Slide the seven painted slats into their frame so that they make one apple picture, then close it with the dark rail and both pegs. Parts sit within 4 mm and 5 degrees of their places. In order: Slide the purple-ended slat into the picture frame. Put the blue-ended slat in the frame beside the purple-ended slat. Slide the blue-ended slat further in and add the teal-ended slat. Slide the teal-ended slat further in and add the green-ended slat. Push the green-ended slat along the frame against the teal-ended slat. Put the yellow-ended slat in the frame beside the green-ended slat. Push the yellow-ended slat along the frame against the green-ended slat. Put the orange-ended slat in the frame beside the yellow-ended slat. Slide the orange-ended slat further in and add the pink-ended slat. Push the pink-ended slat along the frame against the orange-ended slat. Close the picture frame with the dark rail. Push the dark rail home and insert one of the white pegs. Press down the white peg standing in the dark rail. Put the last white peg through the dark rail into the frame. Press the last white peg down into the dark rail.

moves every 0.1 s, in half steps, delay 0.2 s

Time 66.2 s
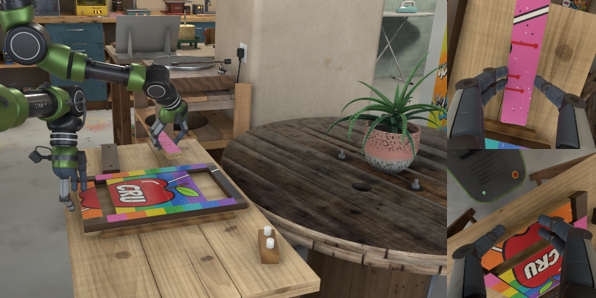C521 R411636507502596527491473596052t500465645i512534647m488534647e394552428 L456632598478594526584505554038t500526644i512472647m488470647e373553556

R510512512466470481500 L430490401496400500500
R526506515 L428496398496392498500
R544502519 L424498398494384494500
R560500523 L424498396492380492500
R571500527 L422498396488376488500
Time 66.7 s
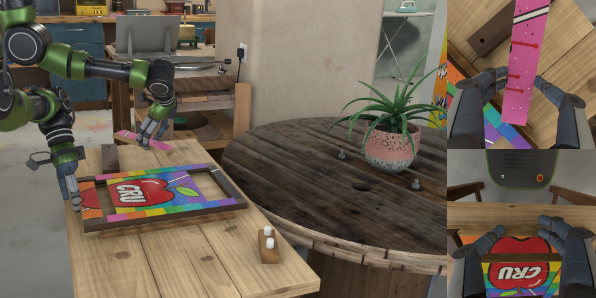C521 R411639507507599507451498587052t500465645i512534647m488534647e398553438 L444627581465593506538508592038t500526644i512472647m488470647e374553554

R575498528 L422498396484374486500
R569498527 L418500396480374484500
R558496523 L416500396478374484500
R536480513500496500500 L416500394476374489500
R518460504500492500500 L418498394476374497500
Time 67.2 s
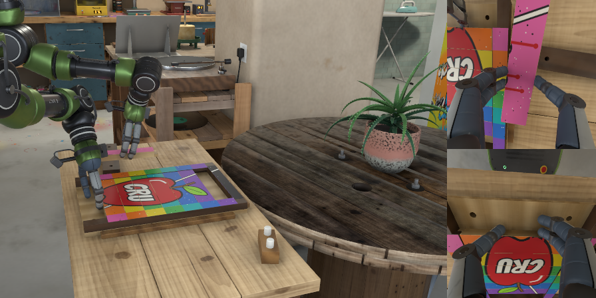C521 R424639512508600506451499587052t500465645i512534647m488534647e397554444 L430627560482595475459516590038t500526644i512472647m488470647e363554553

R524440485500488498500t500499500 L426498392476376507500
R545432467498484496500 L436498391476382519500
R583440446494484494500 L456500391477392527500
R615454432492482492500 L476500392479404532500
R636468423490480492500 L496500398481418530500
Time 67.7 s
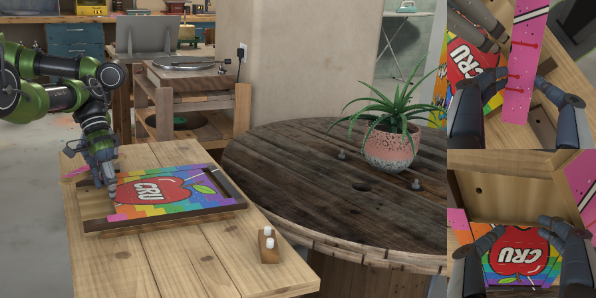C521 R431631512508600506446499584052t500465645i512534647m488534647e396554443 L416627539514591461407526527038t500526644i512472647m488470647e341553552

R648476419490476492500 L510502406485428528500
R652478417490470492500 L516502422488440522500
R652478415490466492500 L515502440492450516500
R648480417490462492500 L509500462494468508500
R646482419490460492500 L504498480496482504500
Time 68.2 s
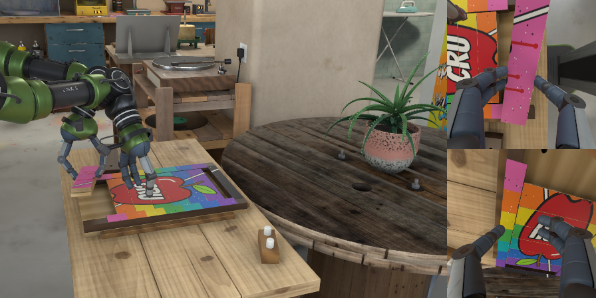C521 R456624498510599502435505575053t500464645i512534647m488534647e392553440 L415628520520590461405508471038t500526644i512472647m488470647e338552554

R642488421490456492500
R638492423492456490500 L500498496
R632498427492456490500
R629502429494456488500
R625506431496458488500
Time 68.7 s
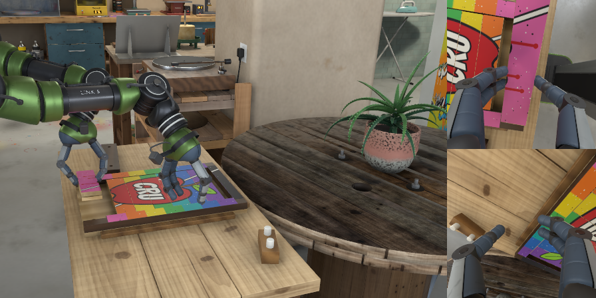C521 R485621483513599499417512554053t500464645i512534647m488534647e392554446 L417628515521590462410503457038t500526644i512472647m488470647e339552555

R623508433496462486500
R619510435496468484500
R613510438498472482500
R595508446498476482500
R573506458500482484500 Lt500468486i500529489
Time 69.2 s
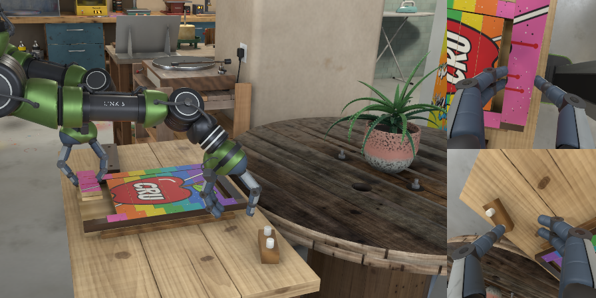C521 R510623469520598500406519530053t500464645i512534647m488534647e401554450 L417628515521590462410503457038t500526644i512472647m488470647e339552555

R545502473500488488500
hold
hold
hold
hold
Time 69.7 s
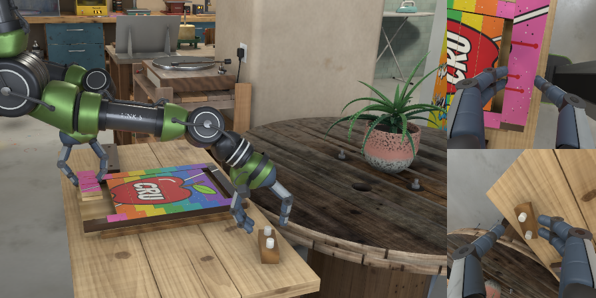C521 R524624462528596503406528518053t500464645i512534647m488534647e409553451 L417628515521590462410503457038t500526644i512472647m488471647e339552555

L498514500
L496526500502500498500
L496538500504500500500
L496538500508500500500
L496532504
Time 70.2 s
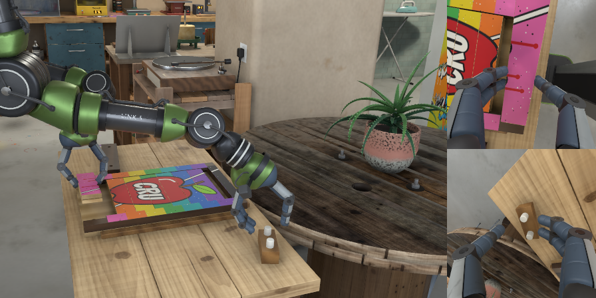C521 R524624461529596503406528518053t500464645i512534647m488534647e409553451 L417630515522590462410504457038t500526644i512472647m488471647e339552555

L496526506506500502500
L496522506508500504500
L498520502514500506500
L498520496518500506500
L500518494518500506500
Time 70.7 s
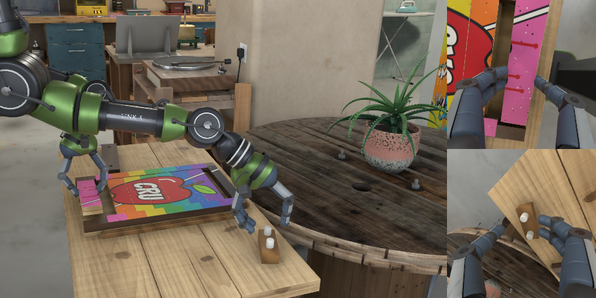C521 R524624462529596503406528518053t500464645i512534647m488534647e409553451 L416636516520592467410505457038t500526644i512472647m488471647e341553555

L500512496
hold
hold
L498500500502500500500
hold
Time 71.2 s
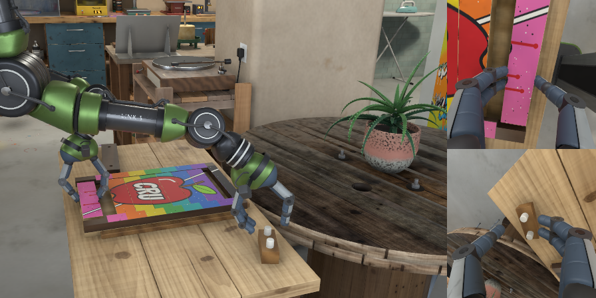C521 R524624462529596503406528518053t500464645i512534647m488534647e409553451 L417639515518595475410506458038t500526644i512472647m488471646e345553556

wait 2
Lt500475491i500522493m500523493
Lt500491498i500508499m500508499
L498498500t500501500i500499500m500499500
L498496500t500502500i500498500m500498500
L496492496510504490500t500503500i500497500m500497500
L494488492522514480500t500503500i500496500m500496500
L488484486533534467500t500506500m500496500
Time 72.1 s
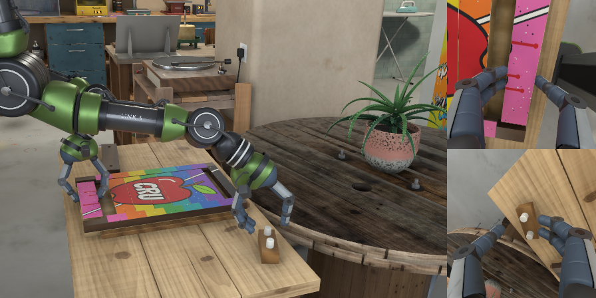C521 R524624462529596503406528518053t500464645i512534647m488534647e409553451 L417639515518596476410506458042t500529645i512470647m488469647e345553556

L486480482537558463500
L482484480533584471500m500500499
L482490482528604485500m500501500
L482496482524614495500t500501501
L482500482524618499500
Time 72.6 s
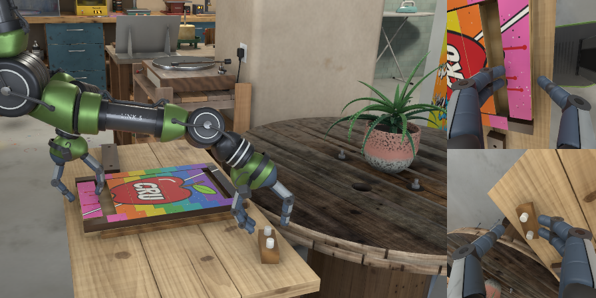C521 R524624462529596503406528518053t500464645i512534647m488534647e409553451 L415636513530594488405529485052t500535645i512466647m488465647e342552561

L478500480524620497500
L478500480524620493500
L476502481524620493500
L480504482526614493500
L486510484538594503500
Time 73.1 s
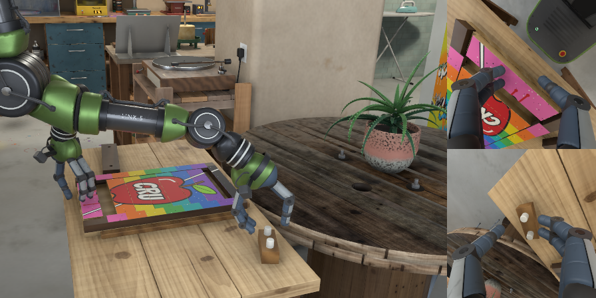C521 R525624461529596503406528518053t500464645i512534647m488534647e409553451 L411636509522596482426528561053t500536646i512466647m488466647e348553561

L496516488546568509500
L510514494542540509500
L522508502528520507500
L540502513
L554500521
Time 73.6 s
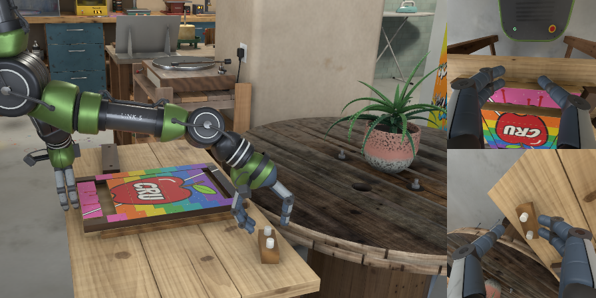C521 R524624462529596503406528518053t500464645i512534647m488534647e409553451 L409639507512599495475507597053t500536646i512466647m488466647e355554556

L559500525
L550500523
L540500517
L530498511
L518500508
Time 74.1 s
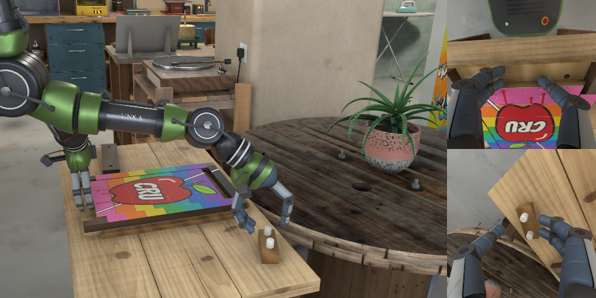C521 R524624461529596503406528518053t500464645i512534647m488534647e409553451 L418639511509600501479501598053t500536646i512466647m488466647e360554550

L508496506
L500480502500506500500
L492460504498516502500
L487442526498528508500
L481436560498540514500
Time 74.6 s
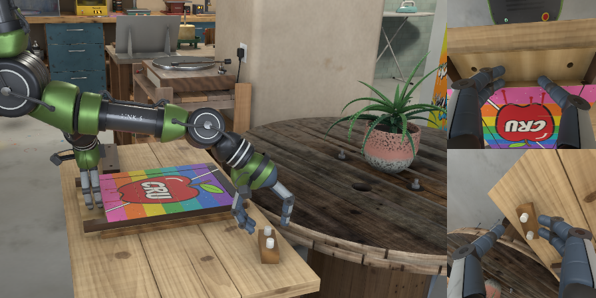C521 R524624461529596503406528518053t500464645i512534647m488534647e409553451 L423638512510600501479501598053t500536646i512466647m488466647e361554550

L482450604500548520500
L483468640505556526500
L483484662509564528500
L482492670511572530500
L482498668515582530500
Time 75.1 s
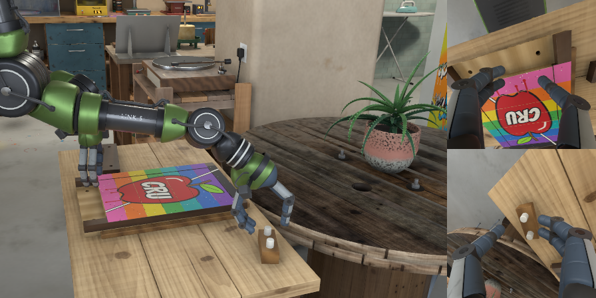C521 R524624461529596503406528518053t500464645i512534647m488534647e409553451 L420629525500600498505502600053t500536646i512466647m488466647e351554557

L481502664517588532500
L483506656521592532500
L485510650525592531500
L485514638527588529500
L485516628529584525500
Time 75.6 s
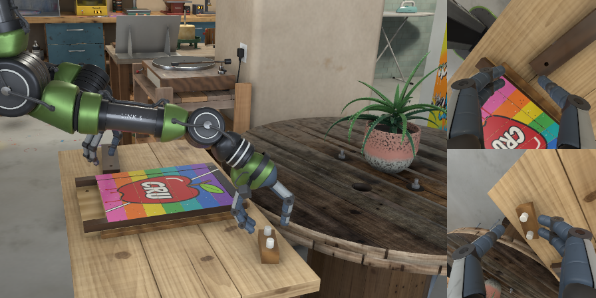C521 R524624462529596503406528518053t500464645i512534647m488534647e409553451 L417628557481597512555501583053t500536646i512466647m488466647e337552558

L488514604526574521500
L490512578522562516500
L495506546514542510500
hold
L498502508504510502500
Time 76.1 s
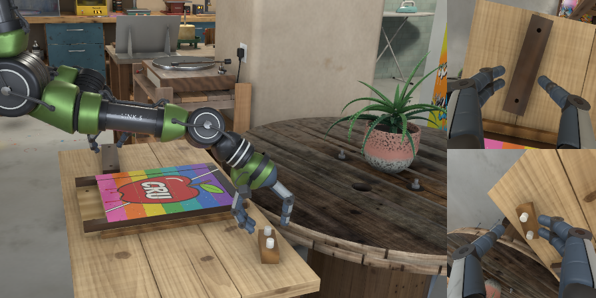C521 R524624462529596503406528518053t500464645i512534647m488534647e409553451 L414630582478589539590503543053t500536646i512466647m488466647e330550553

hold
L498500500
hold
R498498500 L498502498498500498500t500502500i500498500m500498500
L498514496490502496500
